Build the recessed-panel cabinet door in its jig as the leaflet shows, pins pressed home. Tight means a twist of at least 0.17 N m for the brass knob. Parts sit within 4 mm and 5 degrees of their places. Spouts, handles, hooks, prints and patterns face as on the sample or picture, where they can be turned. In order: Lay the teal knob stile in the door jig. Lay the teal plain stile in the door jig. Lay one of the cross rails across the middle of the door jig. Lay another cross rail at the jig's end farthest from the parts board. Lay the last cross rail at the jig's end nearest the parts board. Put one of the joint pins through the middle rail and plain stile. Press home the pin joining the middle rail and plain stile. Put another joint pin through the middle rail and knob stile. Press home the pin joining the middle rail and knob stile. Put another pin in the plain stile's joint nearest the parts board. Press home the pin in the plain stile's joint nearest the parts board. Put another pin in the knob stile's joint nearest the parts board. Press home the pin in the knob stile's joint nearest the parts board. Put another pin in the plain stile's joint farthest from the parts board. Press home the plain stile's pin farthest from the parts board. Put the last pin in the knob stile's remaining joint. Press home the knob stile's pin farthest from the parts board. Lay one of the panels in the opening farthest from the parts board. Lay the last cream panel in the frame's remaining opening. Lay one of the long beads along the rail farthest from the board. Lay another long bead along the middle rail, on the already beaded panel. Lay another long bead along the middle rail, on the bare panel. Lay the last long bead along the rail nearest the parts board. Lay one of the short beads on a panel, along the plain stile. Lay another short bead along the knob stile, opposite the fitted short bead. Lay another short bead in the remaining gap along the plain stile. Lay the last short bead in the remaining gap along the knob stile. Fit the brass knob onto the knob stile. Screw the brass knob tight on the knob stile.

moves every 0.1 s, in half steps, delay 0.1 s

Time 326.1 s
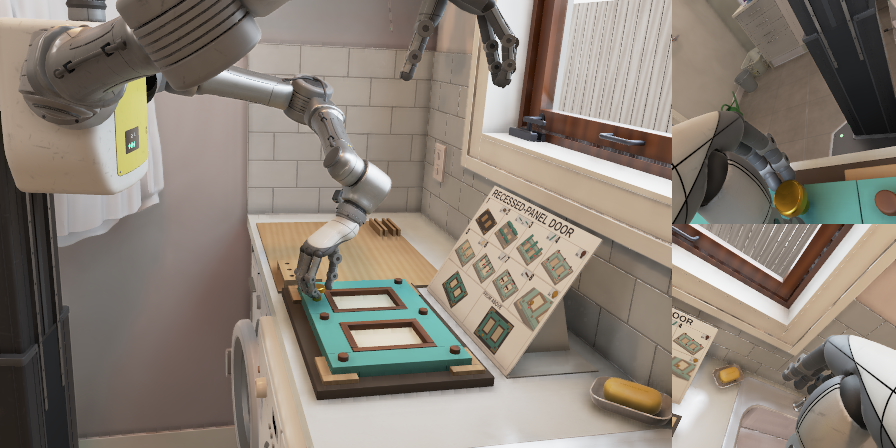C516 R543506459500600500600500495103t509490633i525612635m507613635r489613631e469494400 L501618545500600501569499572034t515474634i525424635m506424635r488423632e487532629

L497498503499404497500
L493498501496410498500e449534565
L491498500496414498500e419606567
L491498500496408498500e402646552
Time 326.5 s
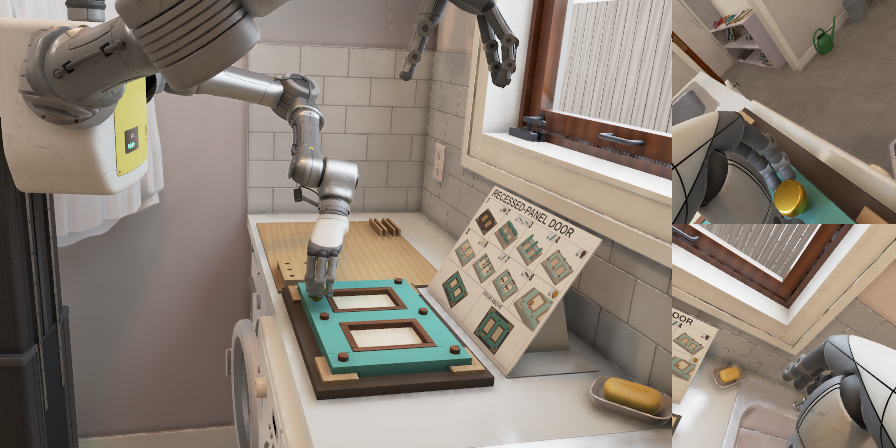C516 R543506459500600500600500495103t509490633i525612635m507613635r489613631e469494400 L500618545499600502506498600035t514475635i525424635m506424635r488423632e478532644

L495500502497398497500
L496500500498392495500
L496498498500390496500
L496498498500388496500
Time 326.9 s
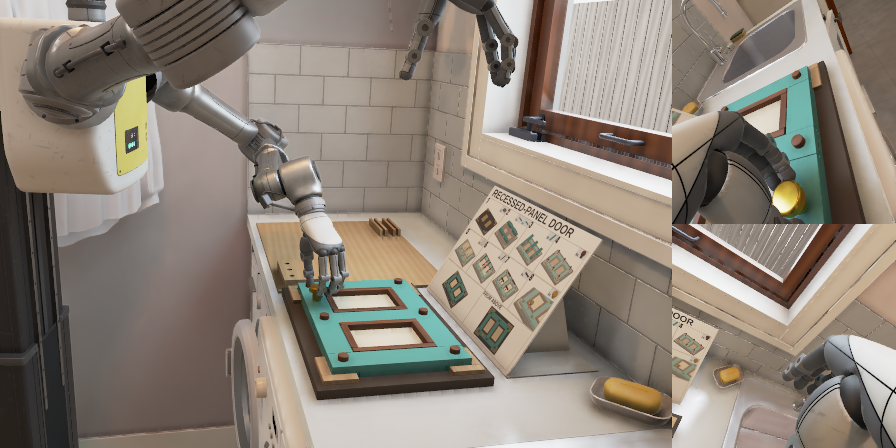C516 R543506459500600500600500495103t509490633i525612635m507613635r489613631e469494400 L500618546499600501435499576035t514475635i525424635m506424635r488423632e458563650

L497498497500388496500e460612408
L497498497502390496500
L496498498503392497500
L494498499503422497500
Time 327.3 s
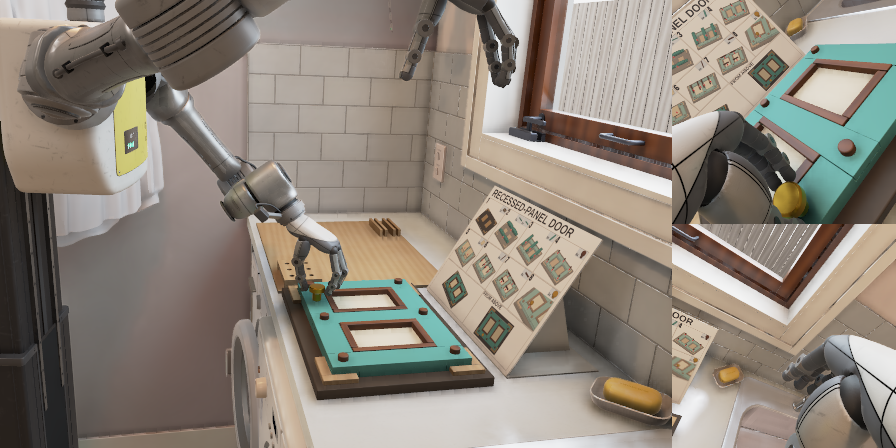C516 R543506459500600500600500495103t509490633i525612635m507613635r489613631e469494400 L500618545499600499400499503035t514475635i525424635m506424635r488423632e448588632

L494496499503468499500
L497498503503494499500
L498498504
Lt500498500m500501500r500502500
